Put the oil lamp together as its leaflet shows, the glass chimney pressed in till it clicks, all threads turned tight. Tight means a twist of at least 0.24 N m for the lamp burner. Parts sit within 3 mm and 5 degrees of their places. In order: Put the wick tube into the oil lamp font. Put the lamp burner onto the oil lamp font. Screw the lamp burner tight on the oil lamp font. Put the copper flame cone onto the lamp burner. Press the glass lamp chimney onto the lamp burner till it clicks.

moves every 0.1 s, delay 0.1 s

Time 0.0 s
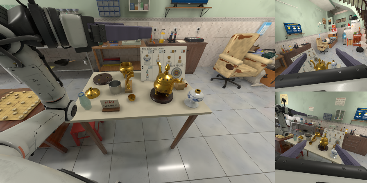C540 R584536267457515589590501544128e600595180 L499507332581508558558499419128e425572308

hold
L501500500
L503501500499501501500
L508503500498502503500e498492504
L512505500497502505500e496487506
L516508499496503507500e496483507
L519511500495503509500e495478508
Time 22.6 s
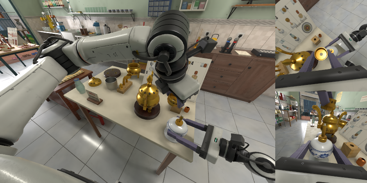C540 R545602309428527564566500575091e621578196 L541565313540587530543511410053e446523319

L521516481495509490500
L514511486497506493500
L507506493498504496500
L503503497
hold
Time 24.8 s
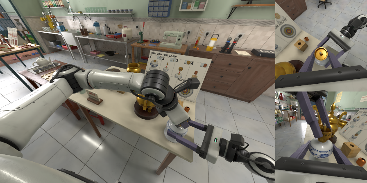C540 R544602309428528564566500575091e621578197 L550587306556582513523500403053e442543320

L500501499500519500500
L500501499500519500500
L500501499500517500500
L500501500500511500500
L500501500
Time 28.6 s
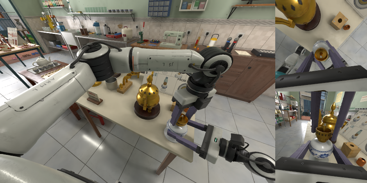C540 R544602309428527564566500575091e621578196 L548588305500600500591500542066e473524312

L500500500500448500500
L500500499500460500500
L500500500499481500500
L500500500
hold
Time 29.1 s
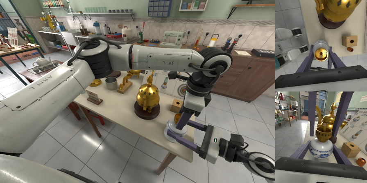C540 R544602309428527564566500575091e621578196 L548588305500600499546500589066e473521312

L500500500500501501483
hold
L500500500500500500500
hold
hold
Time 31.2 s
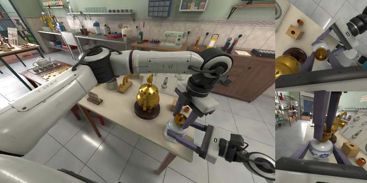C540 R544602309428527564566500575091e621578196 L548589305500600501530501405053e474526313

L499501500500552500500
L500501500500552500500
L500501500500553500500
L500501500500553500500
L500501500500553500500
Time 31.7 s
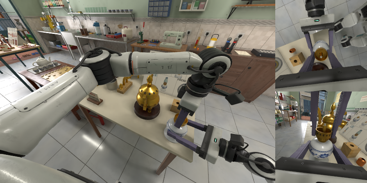C540 R544602309428527564566500575091e621578196 L548589305501600500436501424053e473528313

L500501500500553500500
L500501500500552500500
L500501500500552500500
L500501500500553500500
L499501500500553500500
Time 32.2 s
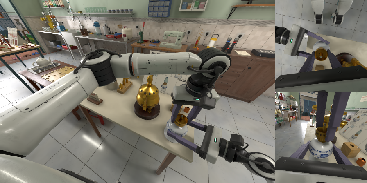C540 R544602309428527564566500575091e621578196 L548589305500600500403501524053e474529313

L499501500500552500500
L500501500500552500500
L500501500500553500500
L500501500500541500500
L500501500500519500500
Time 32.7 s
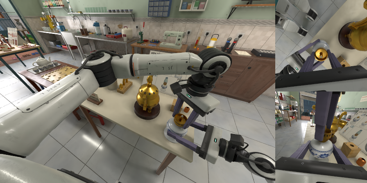C540 R544602309428527564566500575091e621578196 L548589305500600499469501595053e474530313

hold
hold
L500501500500500499513
hold
hold
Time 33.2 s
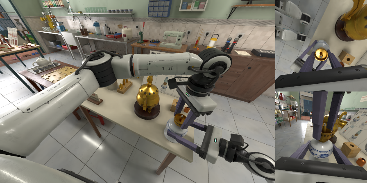C540 R544602309428527564566500575091e621578196 L548589305500600500485500599053e474530313

L500500500
L500499500500496500500
L500499500500477500500
L500500500500457500500
L500500500500449500500
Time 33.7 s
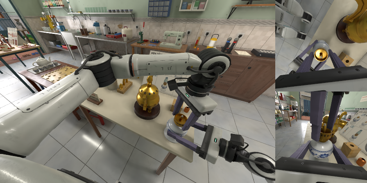C540 R544602309428527564566500575091e621578196 L548589305500600499478501598066e474530313

L500500500500448500500
L500500500500448500500
L500500500499447500500
L500500500499447500500
L500500500500448500500
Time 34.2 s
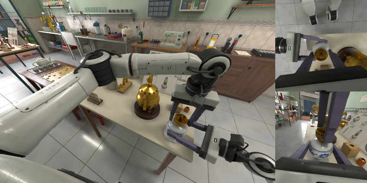C540 R544602309428527564566500575091e621578196 L548589305501600500404501527066e473529313

L500500499500448500500
L500499499500447500500
L500499500500447500500
L500500500499448500500
L500500500499448500500
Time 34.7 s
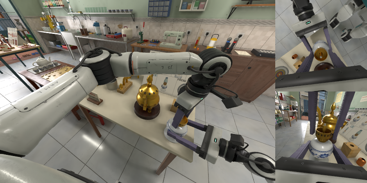C540 R544602309428527564566500575091e621578196 L548589305500600501426501433066e473528313

L500500501500447500500
L500500500500447500500
L500500500500447500500
L500500500500448500500
L500500500500448500500
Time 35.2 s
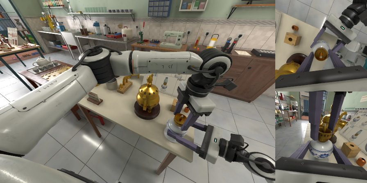C540 R544602309428527564566500575091e621578196 L548589305500600500518500402066e473526313

L500499500500447500500
L500499500500447500500
L500500500500448500500
L500500500500448500500
L500500500500447500500
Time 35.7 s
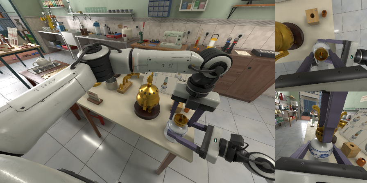C540 R544602309428527564566500575091e621578196 L548589305500600500588500453066e473524312

L500500500500447501500
L500500499499448501500
L500500499500448500500
L499500500500447500500
L499500500500451500500
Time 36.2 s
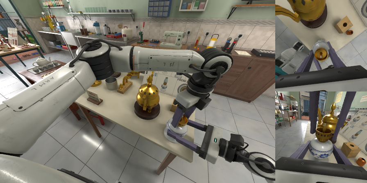C540 R544602309428527564566500575091e621578196 L548589305499600500581501558066e474522312

L500500500500470500500
L500499500500490500500
hold
L500500500500500500483
hold
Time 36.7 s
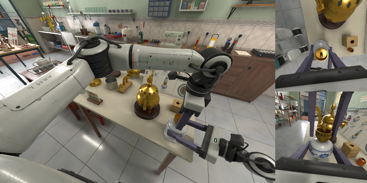C540 R544602309428527564566500575091e621578196 L548589305500600500546500589066e473521312

hold
hold
hold
hold
L500500500500504500494
L500500500500523500500
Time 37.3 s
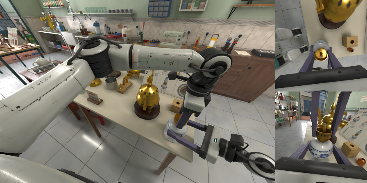C540 R544602309428527564566500575091e621578196 L548589305500600500546500589053e473521312

L500500500500542500500
L500500500500551500500
L500500499500553500500
L500500499500552500500
L500500499500552500500
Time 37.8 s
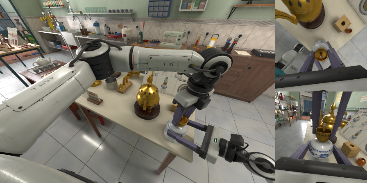C540 R544602309428527564566500575091e621578196 L548589305500600500594500535053e474523312

L500500499500553500500
L499500500500553500500
L499501500500553500500
L499501500500553500500
L499501500500552500500
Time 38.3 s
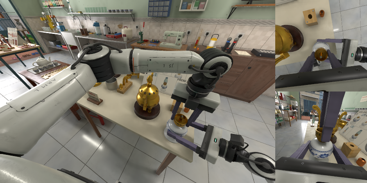C540 R544602309428528564566500575091e621578196 L548589305500600500579501439053e474525312

L499501500500552500500
L499501500500553500500
L499501500500553500500
L499501500500552500500
L499501500500552500500
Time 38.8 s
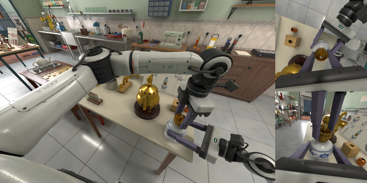C540 R544602309428528564566500575091e621578196 L548589305500600501491501400053e474527313

L499501500500553500500
L499501500500553500500
L499501500500553500500
L500501500500553500500
L500501500500552500500
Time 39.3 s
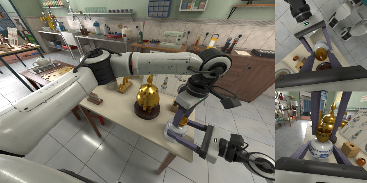C540 R544602309428528564566500575091e621578196 L548589305500600500411501455053e473528313

L500501500500552500500
L500501501500553500500
L500501501500553500500
L500501500500552500500
L500501500500552500500
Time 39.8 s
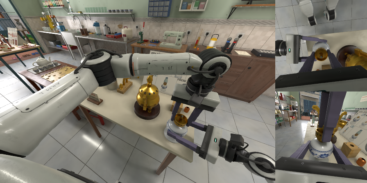C540 R544602309428527564566500575091e621578196 L548589305500600500414500552053e474529313

L500501500500553500500
L500501500500549500500
L500501500500530500500
L500501500500510500500
hold
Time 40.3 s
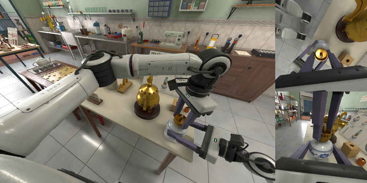C540 R544602309428527564566500575091e621578196 L548589305500600500481500598053e474530313

hold
L500501500500500500513
hold
hold
hold
hold
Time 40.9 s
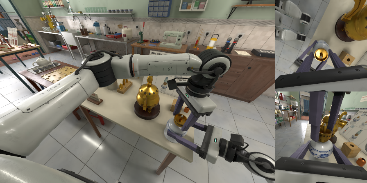C540 R544602309428527564566500575091e621578196 L548589305500600500485500599066e474530313

hold
L500500500500488500500
L500500500500467500500
L500500500500452500500
L500499500500448500500
L500499500500448500500
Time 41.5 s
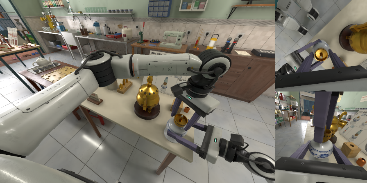C540 R544602309428527564566500575091e621578196 L548589305500600500444500583066e474530313

L500500500500447500500
L500500500499447500500
L500500500499448500500
L500500500500448500500
L500500500500447500500
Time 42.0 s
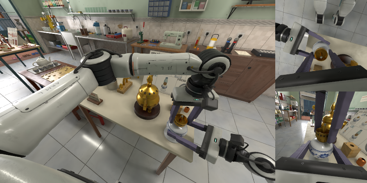C540 R544602309428527564566500575091e621578196 L548589305500600500400500497066e474529313

L500499500500447500500
L500499500500448500500
L500500500500448500500
L500501500500448500500
L500500500500448500500
